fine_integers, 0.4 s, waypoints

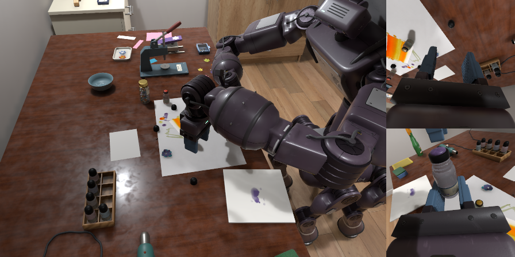R 690 72 154, 56 82 -7, 82 -57 -2, 27. L 778 241 197, 0 0 -100, 67 74 0, 48. Camera 896 817 803, -13 -71 -69, -99 16 2
68991,7159,15358,-17021,-8793,-15806,2680,77767,24063,19703,-11220,-29339,-15,4834

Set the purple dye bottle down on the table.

68971,7142,15537,-17021,-8800,-15825,1699,74796,18402,25746,-17169,-26272,-10,4834
